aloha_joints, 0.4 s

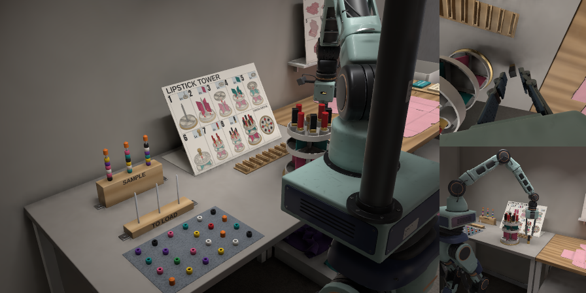R joints 42 48 -5 93 7 39 -82, 401 -383 832, 0 1 -100, 51 -86 -1, 34. Torso joints 372. Base. Camera -368 711 1408, 69 -58 -43, -65 -76 -3
[0.737, 0.837, -0.093, 1.630, 0.117, 0.687, -1.427, 0.25, 0.372, 0.000, 0.000, 0.000]

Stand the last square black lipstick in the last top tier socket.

[0.743, 0.876, -0.083, 1.630, 0.114, 0.646, -1.441, 0.25, 0.372, 0.000, 0.000, 0.000]
